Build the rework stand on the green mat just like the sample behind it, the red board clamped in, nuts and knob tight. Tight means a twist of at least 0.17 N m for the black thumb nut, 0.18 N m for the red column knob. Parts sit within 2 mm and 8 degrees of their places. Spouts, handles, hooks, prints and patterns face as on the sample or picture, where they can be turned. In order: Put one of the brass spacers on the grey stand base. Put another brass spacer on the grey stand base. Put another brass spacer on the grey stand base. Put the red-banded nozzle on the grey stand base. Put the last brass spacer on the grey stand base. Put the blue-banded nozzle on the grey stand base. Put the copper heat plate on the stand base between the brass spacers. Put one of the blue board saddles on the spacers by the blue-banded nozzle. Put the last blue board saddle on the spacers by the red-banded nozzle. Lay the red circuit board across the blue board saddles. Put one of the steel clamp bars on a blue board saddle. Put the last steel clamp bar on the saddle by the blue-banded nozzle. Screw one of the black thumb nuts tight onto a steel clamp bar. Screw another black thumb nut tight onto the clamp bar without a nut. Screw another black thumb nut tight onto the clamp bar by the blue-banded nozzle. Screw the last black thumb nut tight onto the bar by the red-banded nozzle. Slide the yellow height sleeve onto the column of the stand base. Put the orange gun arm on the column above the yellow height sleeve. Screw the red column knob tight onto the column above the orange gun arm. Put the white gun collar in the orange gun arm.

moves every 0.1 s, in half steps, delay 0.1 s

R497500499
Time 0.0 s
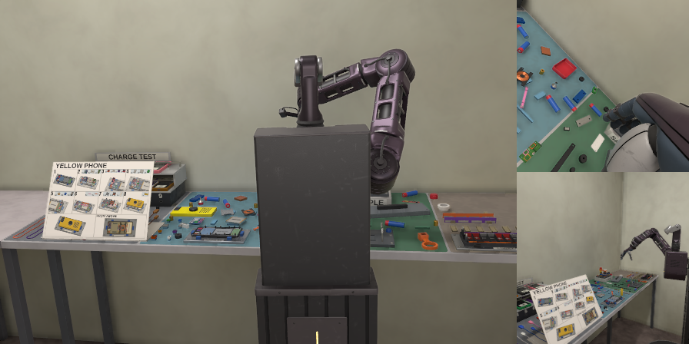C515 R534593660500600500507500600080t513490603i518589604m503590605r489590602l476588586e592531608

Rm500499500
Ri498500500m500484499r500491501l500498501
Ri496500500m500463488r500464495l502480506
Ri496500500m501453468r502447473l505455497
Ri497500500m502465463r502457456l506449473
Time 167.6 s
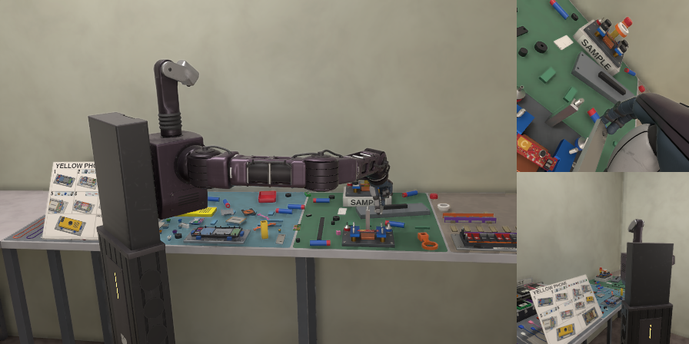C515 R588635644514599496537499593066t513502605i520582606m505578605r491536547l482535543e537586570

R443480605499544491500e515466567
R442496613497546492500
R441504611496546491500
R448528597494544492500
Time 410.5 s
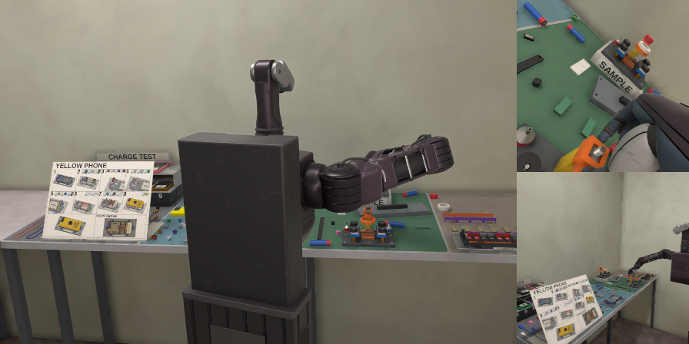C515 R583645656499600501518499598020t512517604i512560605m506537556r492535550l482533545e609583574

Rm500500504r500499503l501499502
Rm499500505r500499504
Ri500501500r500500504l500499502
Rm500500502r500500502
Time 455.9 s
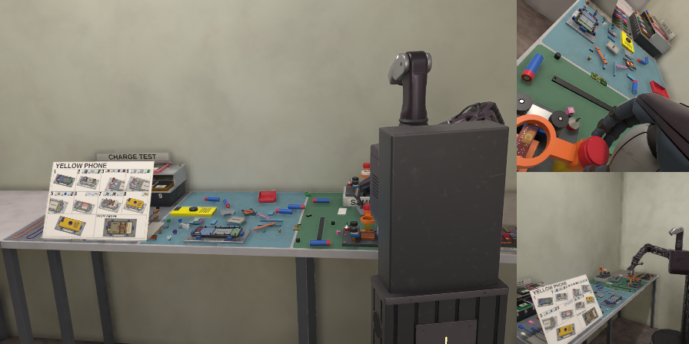C515 R583643656500600500412500548023t511521604i520557605m505556605r492533550l483534545e661571624

R498500497500514500500r500501498l500500498
R498500497500530500500
R498498497500538500500l500501499
R499498498500538500500
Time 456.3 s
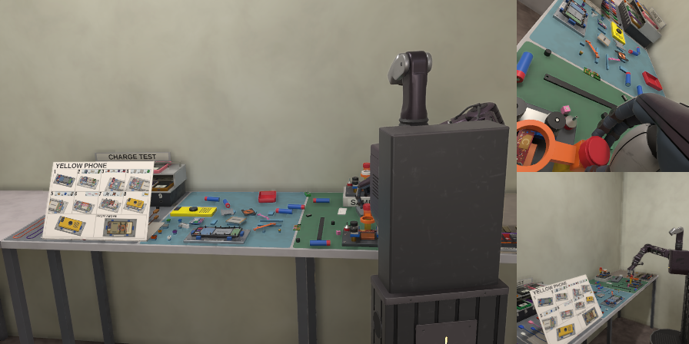C515 R583643656500600500422500562023t508521604i520557605m505557605r492534548l482534543e661572625

R499500498500540500500t509517495m500492497r499501499
R498498497500540500500e492508506
R498498497502540499500
R498498497502536499500t511516496i498490497m500494498r500501499l500501500
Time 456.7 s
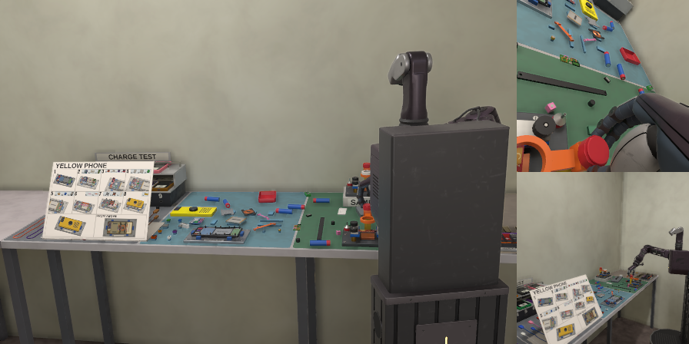C515 R584643656500600501442499581021t508522604i520557605m505555604r491535547l482535543e660575626

R498498497500524500500
Rt513515496m500496499
Rt513514496i498491497
Rt512513496m500497499
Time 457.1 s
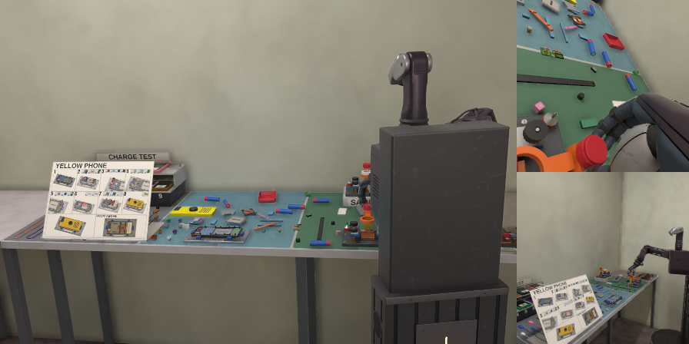C515 R584643657500600501451499587020t508523604i520557605m505554604r492536547l482535543e659575626

R494498495500502500500t511512497i498492498
R493498493500514500500
R491498494500528500500t512513497i499491498
R490498492500536500500e469498512
R490498492498538501500
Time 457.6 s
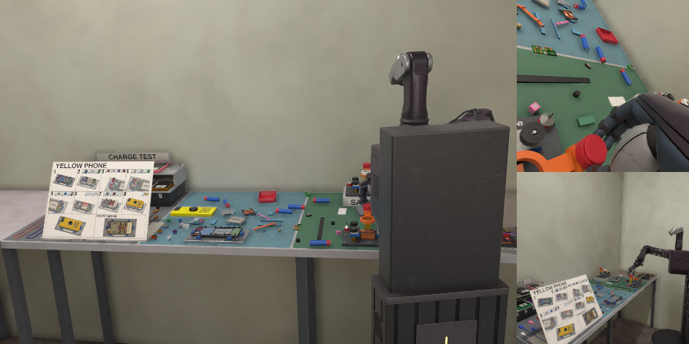C515 R584643657500600501463499593020t507523604i519557605m505553604r492536547l482535543e656576628

R491498494498540501500
R491498494500536500500t514511498m500499500e465488509
R491498494499522498500t513510498i498493498
Rt513508498
